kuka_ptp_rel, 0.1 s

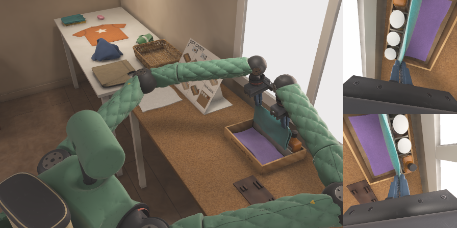R joints 111 49 -95 97 93 -95 -17, 836 -302 193, 18 -9 -98, 88 -43 20, 4. L joints 103 10 -87 69 93 -90 -56, 919 -133 191, 18 -8 -98, -88 43 -20, 4. Torso joints 488. Base. Camera -282 -662 1057, 60 54 -59, 65 -76 -4

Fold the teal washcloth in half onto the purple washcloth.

R: PTP_REL {A1 -0.36, A2 0.04, A3 -0.06, A4 0.05, A5 -0.27, A6 0.30, A7 0.02}
R: GRIP(0.0)
L: PTP_REL {A1 -0.35, A2 0.11, A3 0.03, A4 0.12, A5 -0.22, A6 0.41, A7 0.02}
L: GRIP(0.0)
